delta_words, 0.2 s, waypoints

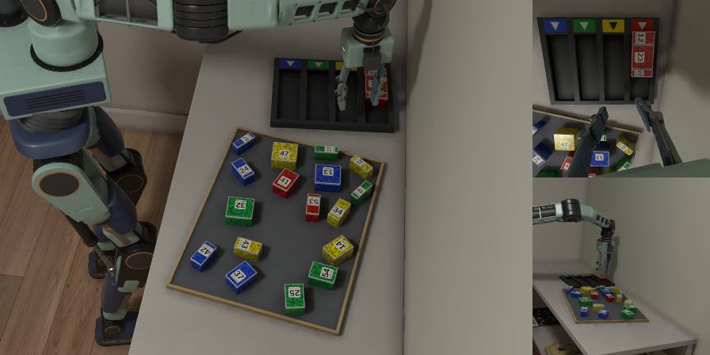R 221 1193 1155, 1 100 0, 98 -1 21, 61. Base. Camera 1288, 1 79 62, 100 -2 0

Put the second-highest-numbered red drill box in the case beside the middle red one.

R left 35 up 1 near 40 ccw 10 open 3 B500500500
